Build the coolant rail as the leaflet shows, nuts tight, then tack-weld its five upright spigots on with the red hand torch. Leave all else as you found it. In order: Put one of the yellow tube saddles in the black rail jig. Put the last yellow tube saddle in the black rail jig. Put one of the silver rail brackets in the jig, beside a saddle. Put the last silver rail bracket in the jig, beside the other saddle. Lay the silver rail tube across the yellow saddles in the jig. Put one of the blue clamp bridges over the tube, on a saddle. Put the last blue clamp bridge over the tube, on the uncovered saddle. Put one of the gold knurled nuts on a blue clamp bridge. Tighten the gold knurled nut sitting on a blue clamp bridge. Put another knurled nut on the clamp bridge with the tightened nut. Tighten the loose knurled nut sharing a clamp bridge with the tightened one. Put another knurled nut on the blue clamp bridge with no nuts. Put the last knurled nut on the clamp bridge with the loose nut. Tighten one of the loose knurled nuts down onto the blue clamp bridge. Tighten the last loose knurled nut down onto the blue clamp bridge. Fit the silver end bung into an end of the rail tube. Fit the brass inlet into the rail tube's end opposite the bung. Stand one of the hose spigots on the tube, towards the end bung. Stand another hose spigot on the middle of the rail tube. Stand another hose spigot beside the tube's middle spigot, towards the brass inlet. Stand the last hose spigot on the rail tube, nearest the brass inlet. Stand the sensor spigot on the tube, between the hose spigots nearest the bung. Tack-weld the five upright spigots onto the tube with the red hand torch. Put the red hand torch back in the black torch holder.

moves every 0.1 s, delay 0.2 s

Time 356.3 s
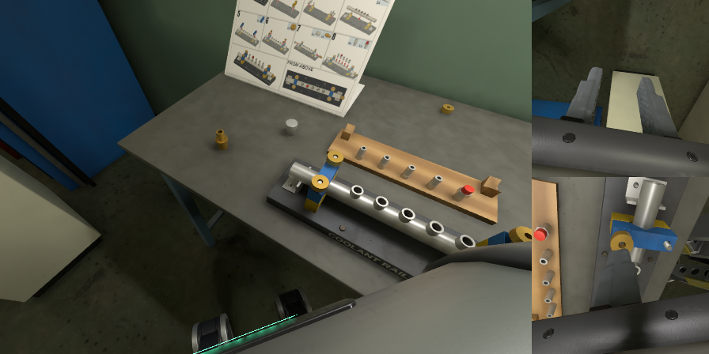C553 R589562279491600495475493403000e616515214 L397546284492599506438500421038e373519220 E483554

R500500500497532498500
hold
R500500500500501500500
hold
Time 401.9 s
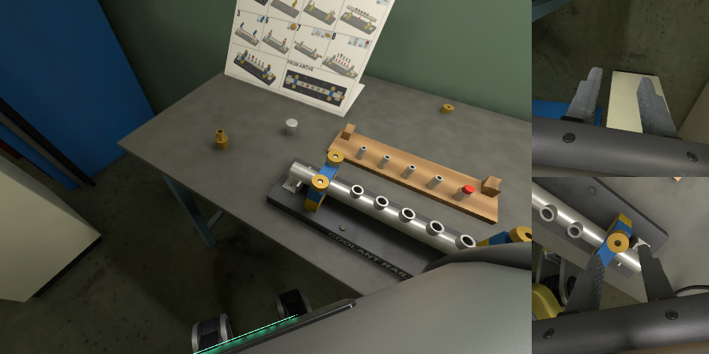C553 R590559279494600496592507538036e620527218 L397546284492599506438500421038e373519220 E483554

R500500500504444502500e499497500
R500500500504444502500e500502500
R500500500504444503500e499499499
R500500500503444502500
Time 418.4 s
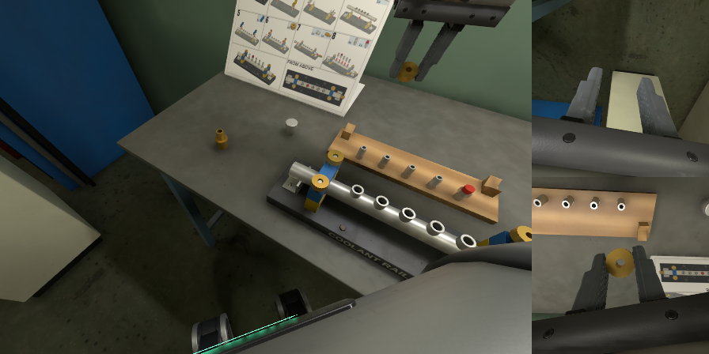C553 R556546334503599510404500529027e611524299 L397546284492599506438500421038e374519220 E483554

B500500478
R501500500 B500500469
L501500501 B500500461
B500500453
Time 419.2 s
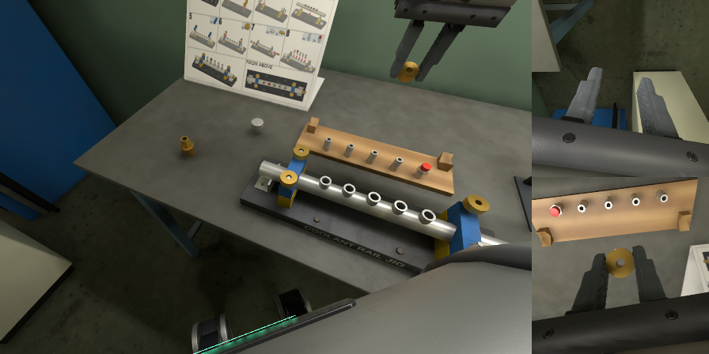C553 R556546334503599510404500529027e611524299 L398546284492599506438500421038e374519220 E483554

B500500426
B500500423
B500500421
L500500501 B500500421
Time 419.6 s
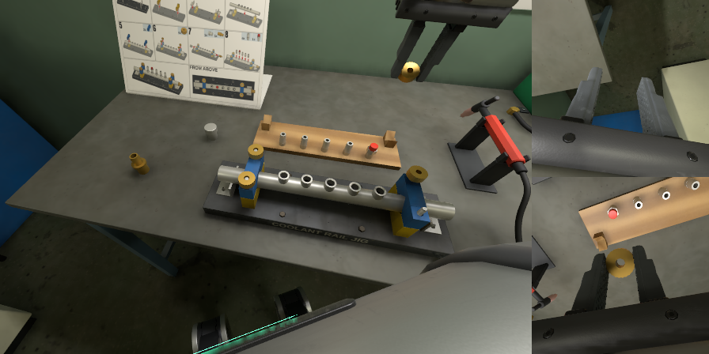C553 R556546334503599510404500529027e611524298 L398546284492599506438500421038e374519220 E483554

B500500422
L500500500 B500500423
B500500426
B500500430
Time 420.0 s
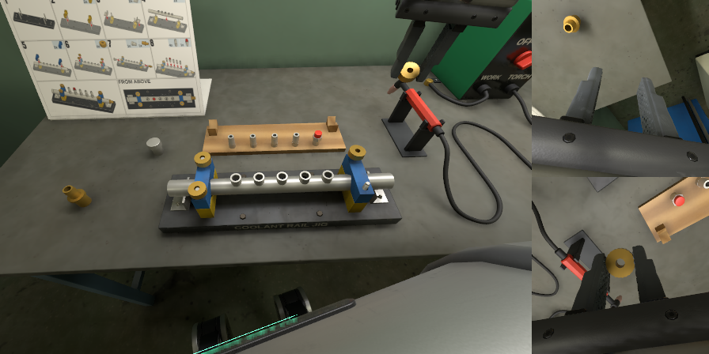C553 R556546334503599510404500529027e611524298 L398546285492599506438500421038e374519221 E483554

B500500434
B500500440
B500500446
L500500499 B500500453
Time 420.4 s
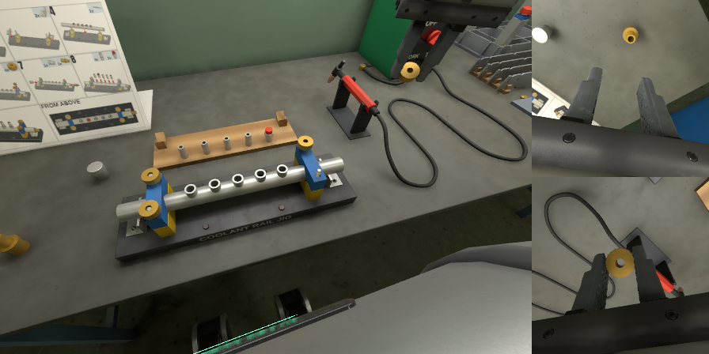C553 R556546334503599510404500529027e611524298 L398546284492599506438500421038e374519221 E483554

B500500461
R499500500 B500500470
B500500479
L499500499 B500500488
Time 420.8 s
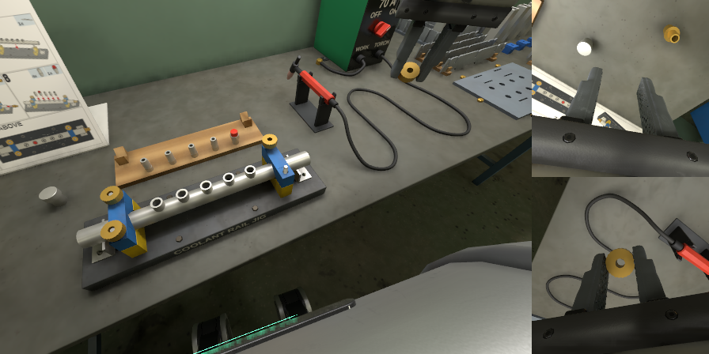C553 R556546334503599510404500529027e612524297 L398546284492599506438500421038e373519222 E483554

R499500501
hold
hold
hold
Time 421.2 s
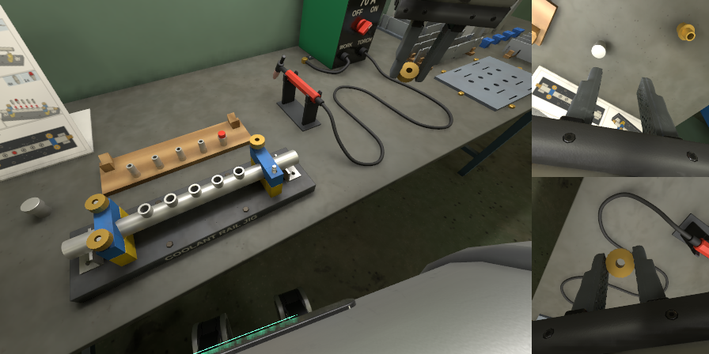C553 R556546334503599510404500529027e611524299 L398546284492599506438500421038e373519220 E483554

R494502497498496499500
R486504493496491499500
R477507490494485498500e487497514
R470509486492479497500e481494519
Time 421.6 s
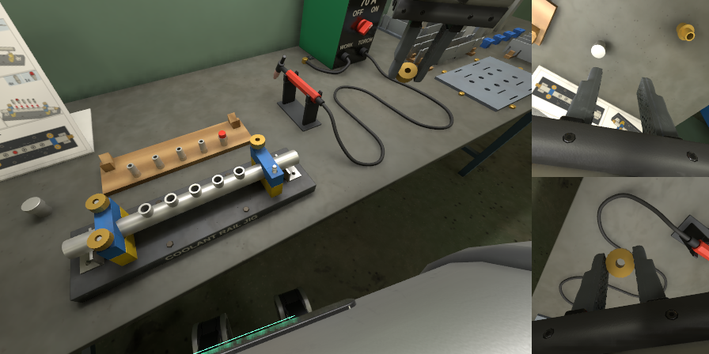C553 R555546334503600509404501526027e610524300 L398546284492599506438500421038e373519220 E483554

R465510483491476497500e477491521
R462511482490474497500e473484521
R461511481489473496500e469479521
R461511481489473496500e466479520
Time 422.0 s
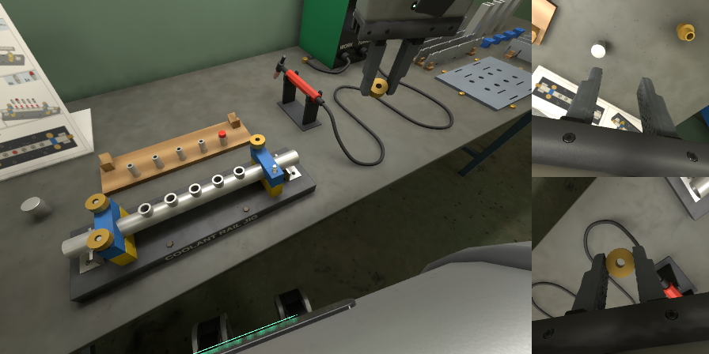C553 R542550328507600498400506497027e602522307 L398546284492599506438500421038e374519220 E483554

R461511482489473497500e462478518
R462511483489473497500e457478516
R462511483490473496500e453483515
R463512483490474496500e450489513
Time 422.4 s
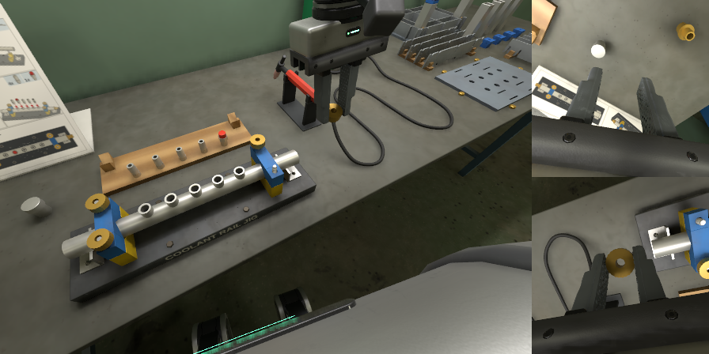C553 R525555319516598486411508455027e586512317 L398546284492599506438500421038e373519220 E483554

R466512484490476497500e453496510
R471511487492480498500
R481513492495487499500
R492513496498494500500
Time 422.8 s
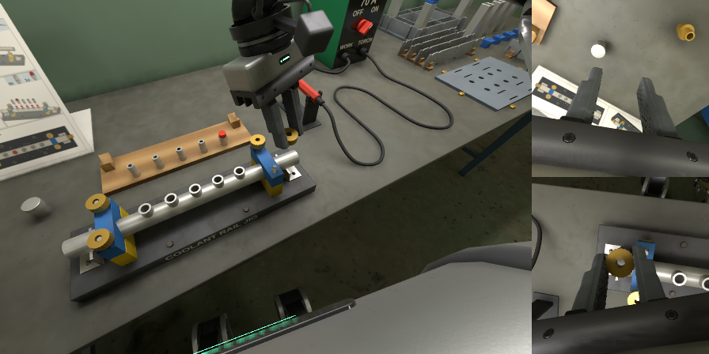C553 R508561312529593480437503423027e565507322 L398546284492599506438500421038e374519220 E483554

R498508499
R500503500500500500500
hold
hold
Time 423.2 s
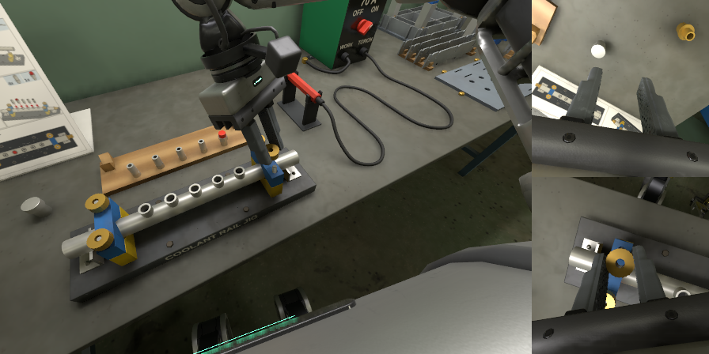C553 R503565309533592479447500415027e557510324 L398546284492599506438500421038e373519220 E483554

hold
R501501499
R503503498
R504504498
R503504498
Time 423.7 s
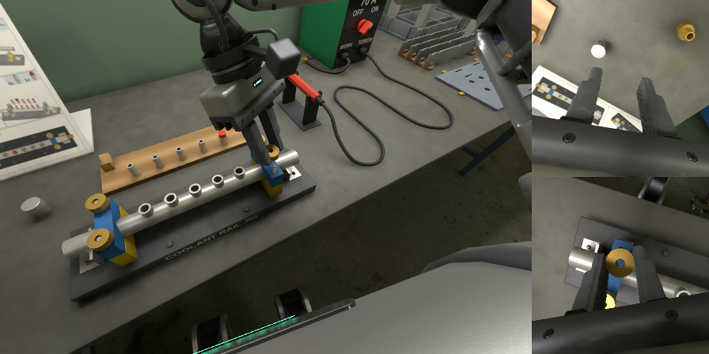C553 R503566309533592479447500415027e557510324 L398546284492599506438500421038e374519220 E483554

R503504498
R503504498
R503504499
R502505499
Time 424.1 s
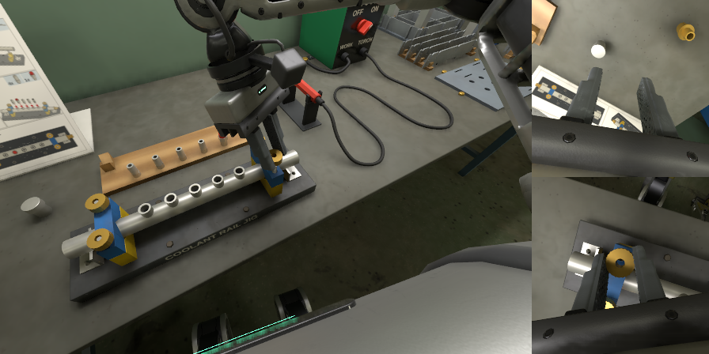C553 R505568308533592479447500415027e559511324 L398546284492599506438500421038e374519220 E483554

R500505500
R500505500
R500505500
R500506500
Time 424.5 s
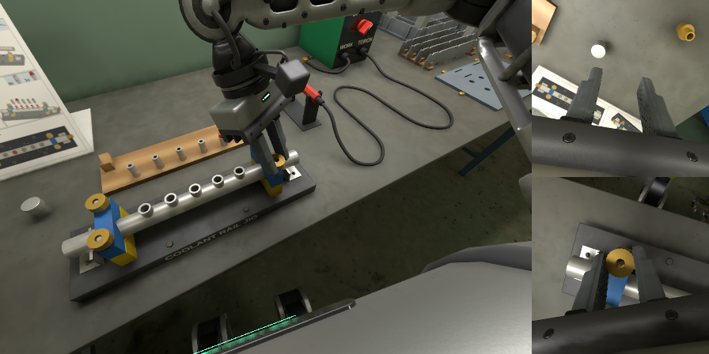C553 R506570308533592479447500415027e559512324 L398546284492599506438500421038e373519220 E483554

R501507499
hold
hold
hold
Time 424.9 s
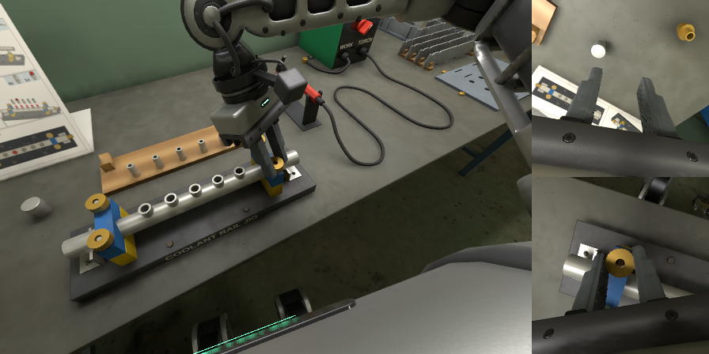C553 R505572308533592480447500415027e559513324 L398546284492599506438500421038e374519220 E483554

R500500500500500500500
hold
hold
hold
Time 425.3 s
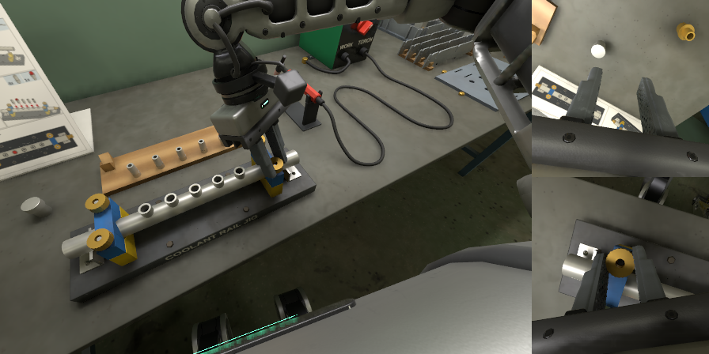C553 R505572309532592480447500415026e559513324 L398546284492599506438500421038e374519220 E483554

R501500499500500500513
hold
R500500500
hold
hold
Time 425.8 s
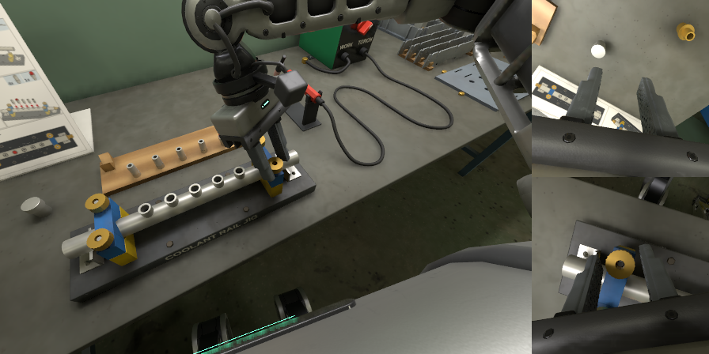C553 R505572308532592480447500415039e559514324 L398546284492599506438500421038e374519220 E483554

hold
R500499500502500503500
R501498499504500506500
R501498499506500510500
R499498501508500514500
R498499501510500515500
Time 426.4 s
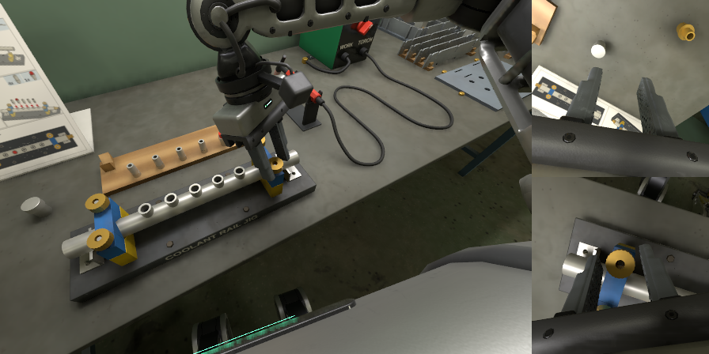C553 R506572308528594482447500415039e562513324 L398546284492599506438500421038e374519220 E483554

R499501501509500514500
R499502501507500511500
R499502500504500508500
R499501500502500504500
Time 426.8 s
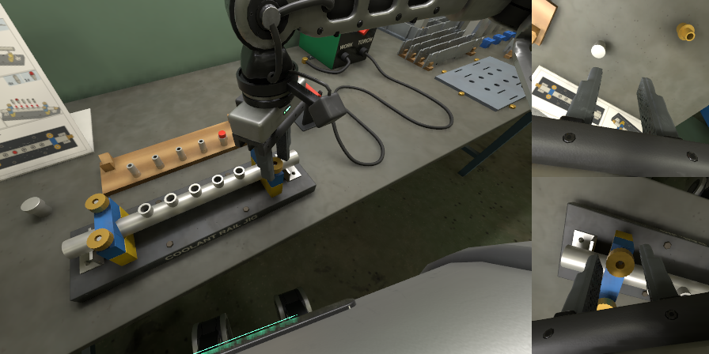C553 R505572309507600496447500415039e572513322 L398546284492599506438500421038e374519220 E483554

R500500500
hold
R500500500500500500461
R500500500
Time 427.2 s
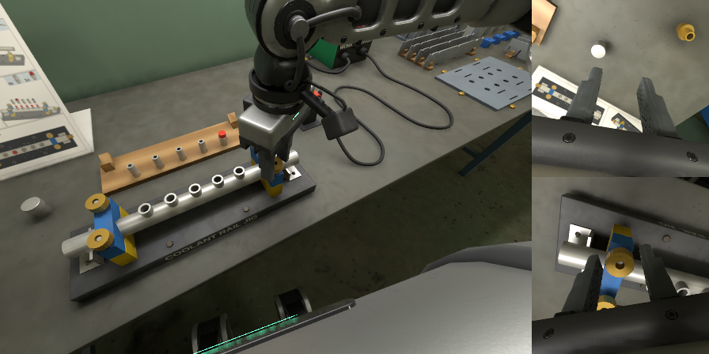C553 R505572309500600500447500415039e576514321 L398546284492599506438500421038e374519220 E483554

hold
hold
hold
hold
R500500499500524500500e500495499
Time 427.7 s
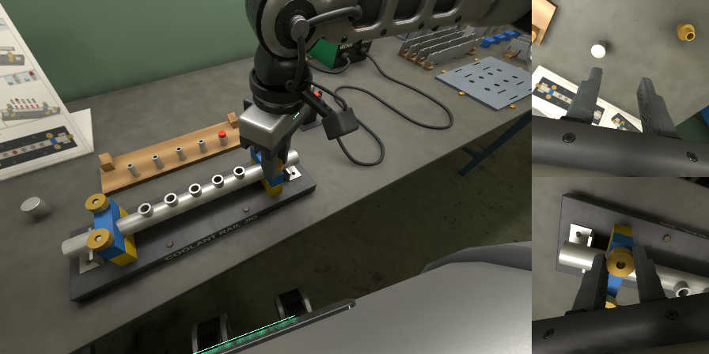C553 R505572309500600500447500415026e576514321 L398546284492599506438500421038e374519220 E483554

R500500499500548500500
R500500500500555500500
R501500500500555500500e500493498
R501500500500556500500
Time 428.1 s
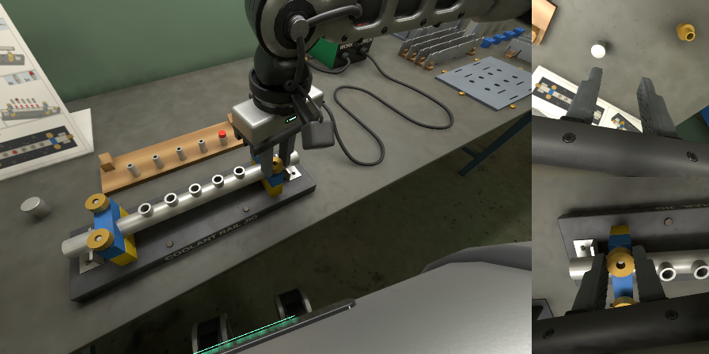C553 R505572309500600500414500448026e576512321 L398546284492599506438500421038e374519220 E483554

R501500500500556500500
R501500500500556500500e499492498
R502500500500556500500
R502500500500556500500
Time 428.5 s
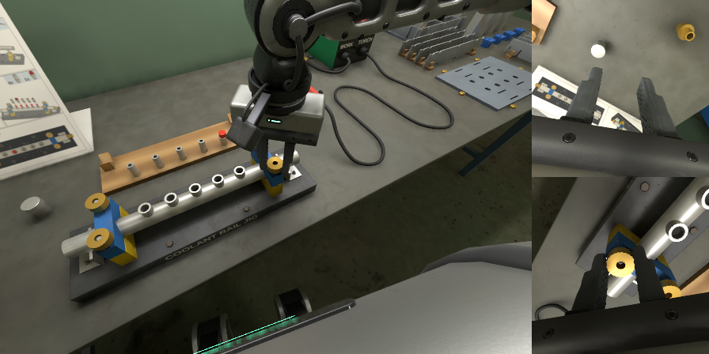C553 R505572309500600500405500531026e575510320 L398546284492599506438500421038e374519220 E483554

R503500500500556500500e501492497
R503500500500555500500
R503500499500555499500
R503500499500556499500
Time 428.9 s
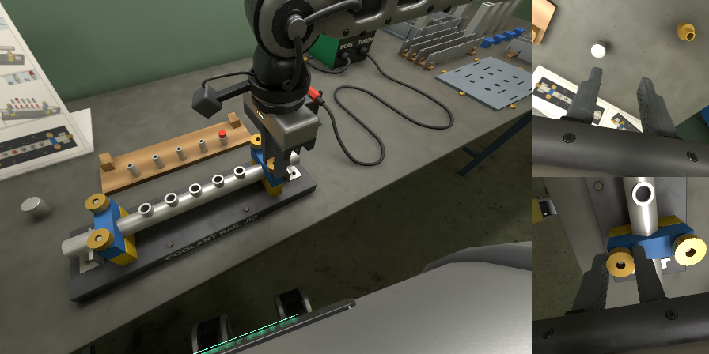C553 R504572309499600500461500592026e575506319 L398546284492599506438500421038e374519220 E483554

R503500499500556499500e500490497
R503500498500556499500
R503500498499556499500
R503500498499556499500e499490496
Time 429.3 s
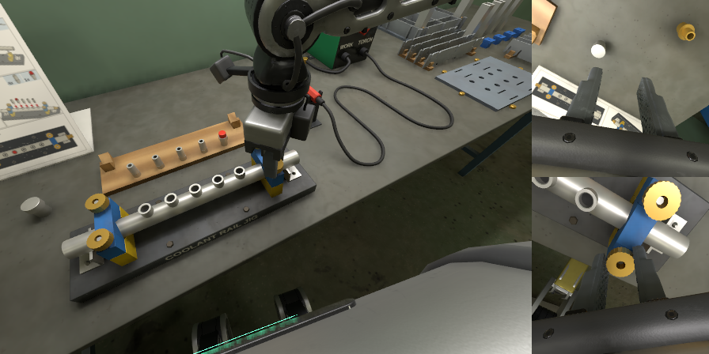C553 R504572309499600501544500590026e575503318 L398546284492599506438500421038e374519220 E483554

R503500497499556499500
R503500497499555500500
R502500497499555500500
R502500497499556499500e497488496
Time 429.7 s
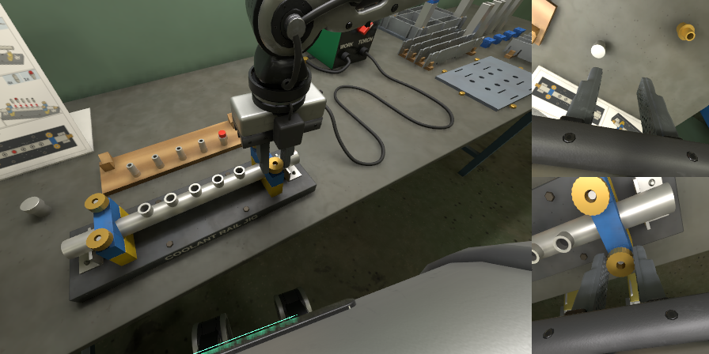C554 R505572309500600501597500526026e574499317 L398546284492599506438500421038e374519220 E483554

R502500497499556500500
R501500497499556500500
R501500497499551500500
R501500497499532500500
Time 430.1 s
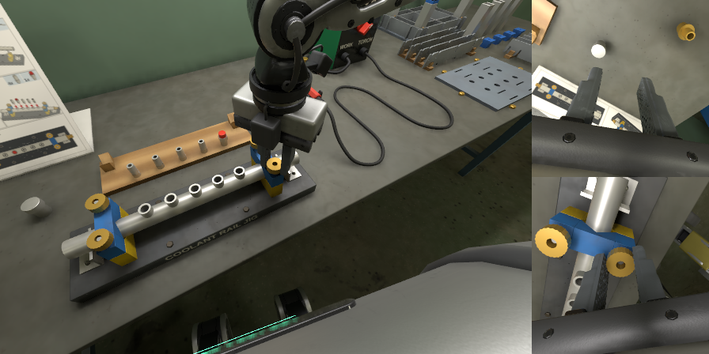C553 R505572309500600501583501444026e573495315 L398546284492599506438500421038e374519220 E483554

hold
hold
hold
R500500500500500500500
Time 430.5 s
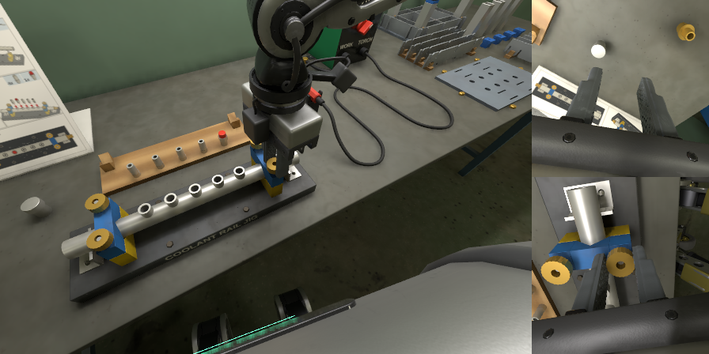C554 R505572309500600501555501416026e572492314 L398546284492599506438500421038e374519220 E483554

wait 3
R500500500500500500510
hold
hold
R500500500
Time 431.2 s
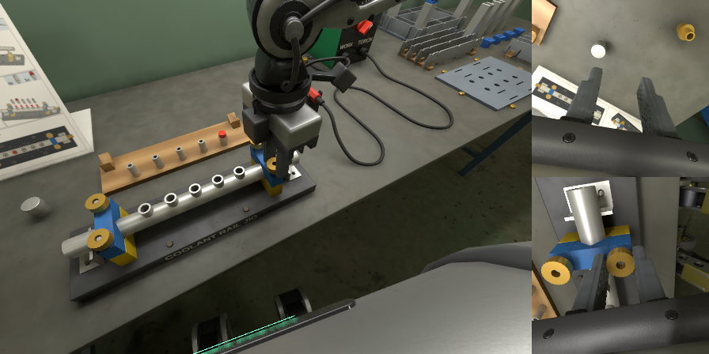C553 R505572309500600501554500416035e572492314 L398546284492599506438500421038e374519220 E483554

R500500499500490500500
R500500498499469500500
R500500499499452500500
R500501500500446500500
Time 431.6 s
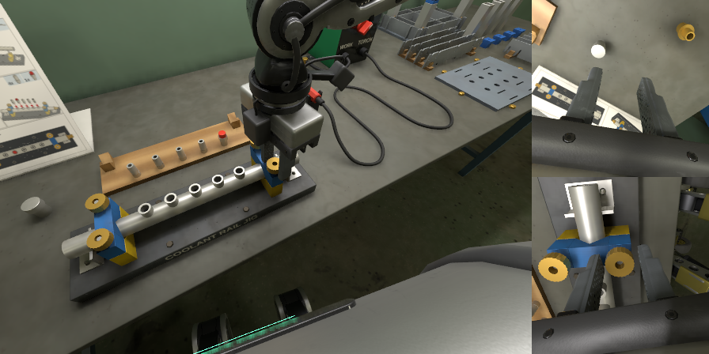C553 R505572309500600500565500424036e572493314 L398546284492599506438500421038e374519220 E483554

R500501500500445500500e502509504
R500500500500445500500
R500500500500445500500
R500500500500444500500e502508503
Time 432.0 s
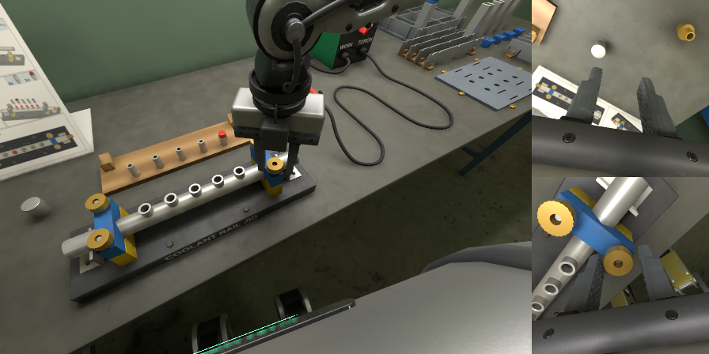C553 R505573309500600500600500496036e574498317 L398546284492599506438500421038e374519220 E483554

R500500500500444500500
R500500500500445500500
R500500500500445500500e502507502
R500500500500445500500
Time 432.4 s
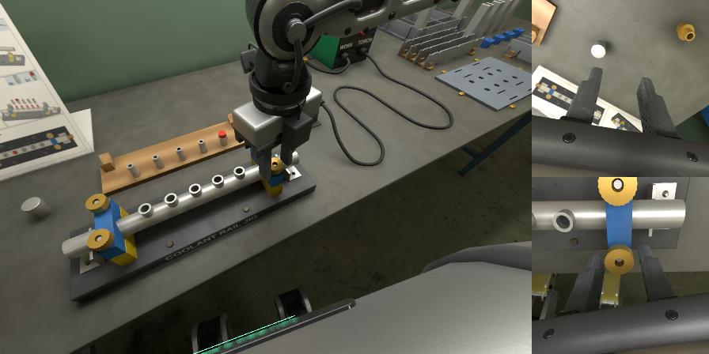C553 R505573309500600500576500565036e574502318 L398546284492599506438500421038e374519220 E483554

R500500500500445500500
R500501500499445500500e501507502
R500500500499445500500
R500500500500445500500
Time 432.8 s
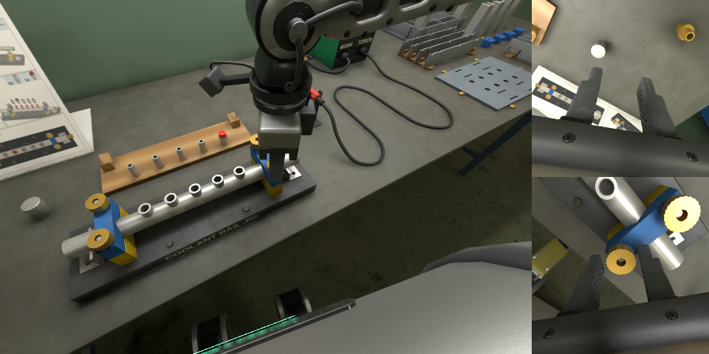C553 R505573309500600500491500600036e575505319 L398546284492599506438500421038e373519220 E483554

R500500500500445500500
R500500500500445500500e500504501
R500500500500445500500
R500500499500445500500
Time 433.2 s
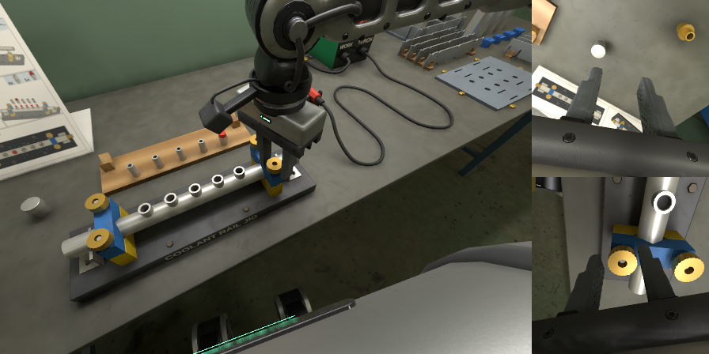C553 R505572309500600500420500559036e575509320 L398546284492599506438500421038e373519220 E483554

R500500500500445500500
R500500500500445500500e500504501
R500500500500445500500
R500500500500445500500
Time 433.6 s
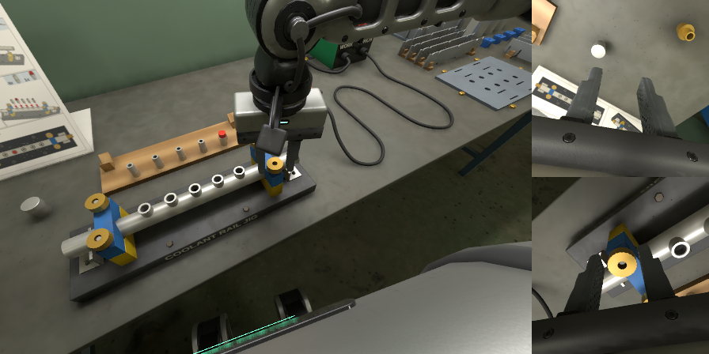C553 R505572309500600500402500479036e576512321 L398546284492599506438500421038e374519220 E483554

R500500500500445500500e500505501
R500500500500445500500
R500500500500453500500
R500501500500475500500
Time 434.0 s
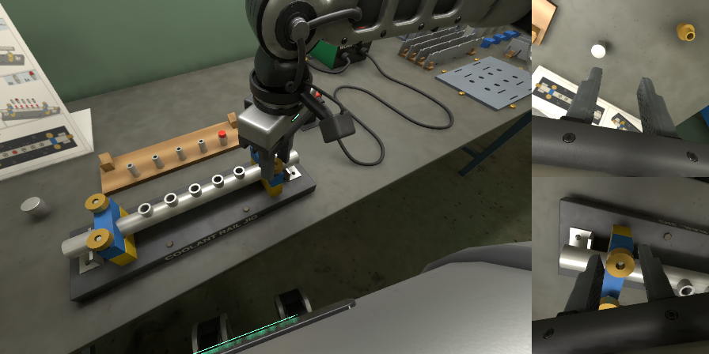C553 R505572309500600500442500418036e576514321 L398546284492599506438500421038e373519220 E483554

R500501500500493500464
R500500500
hold
hold
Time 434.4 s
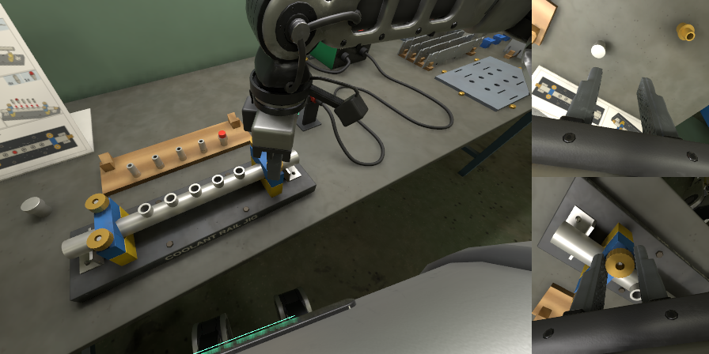C553 R505573309500600500482500402027e576516321 L398546284492599506438500421038e374519220 E483554

R500500499500509500500
R500500499500531500500e500494499
R500500499500549500500
R500500499500556500500
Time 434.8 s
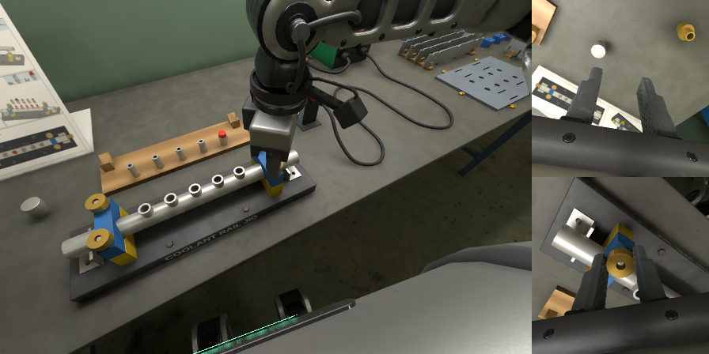C553 R505573309500600500470500404027e576516321 L398546284492599506438500421038e374519220 E483554

R500500499500556500500e499493499
R500500500500556500500
R501500500500556500500
R501500500500556500500e500492498
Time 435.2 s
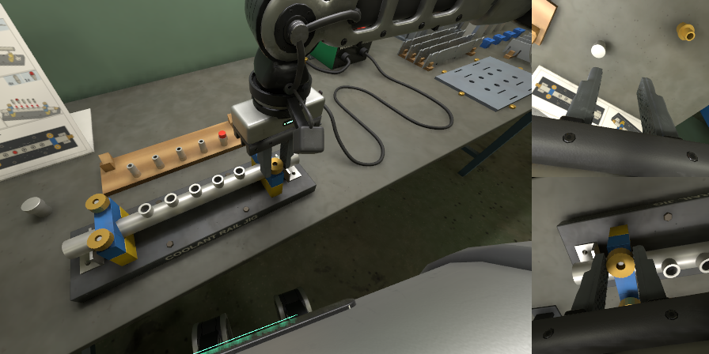C553 R505573309500600500414500449027e576513321 L398546284492599506438500421038e374519220 E483554

R501500500500556500500
R502500500500556500500
R502500500500556500500e501494498
R502500500500557500500
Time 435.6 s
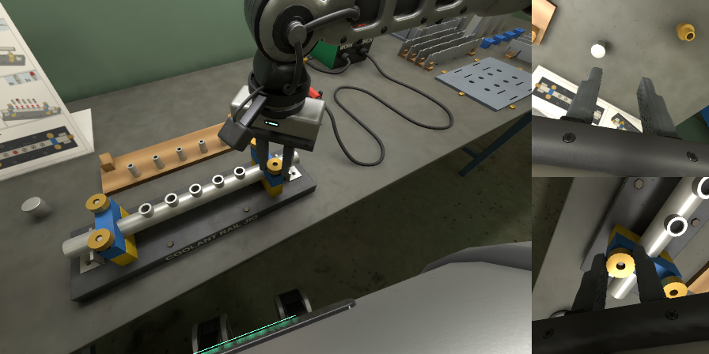C553 R504573309500600500409500542027e575510321 L398546284492599506438500421038e374519220 E483554

R503500500500557500500e501492497
R503500499500556500500
R503500499500556499500
R503500499500556499500e499491497
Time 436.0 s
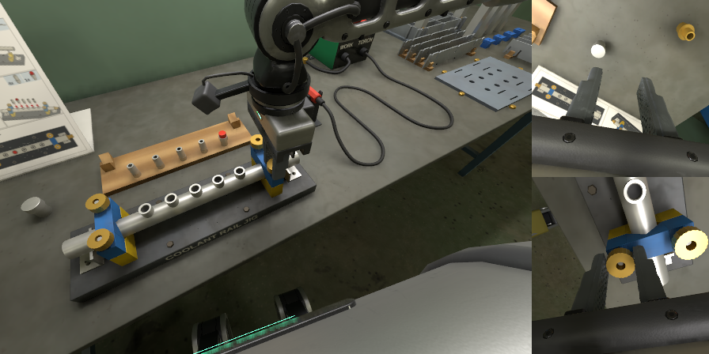C553 R504573309499600500473500596027e575507320 L398546284492599506438500421038e374519220 E483554

R503500498500556499500
R503500498499556499500
R503500498499556499500e499490497
R503500497499556499500
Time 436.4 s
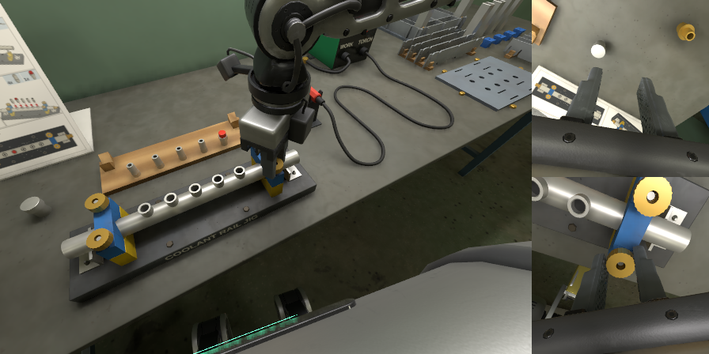C554 R504573309499600501555500583027e575503319 L398546284492599506438500421038e374519220 E483554

R503500497499556499500
R502500497499556500500
R502500497499556500500e498488495
R502500497499556500500
